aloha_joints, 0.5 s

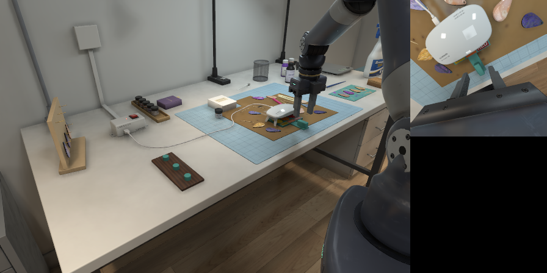R joints 56 45 79 0 56 -19, 338 -413 813, 0 0 -100, -60 -80 0, 47. Torso joints 416. Base. Camera 181 473 1193, 46 -74 -49, -86 -52 -3
[0.979, 0.784, 1.383, 0.002, 0.973, -0.332, 0.42, 0.416, 0.000, 0.000, 0.000]

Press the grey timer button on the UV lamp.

[0.960, 0.845, 1.185, -0.001, 1.110, 0.514, 0.83, 0.416, 0.000, 0.000, 0.000]
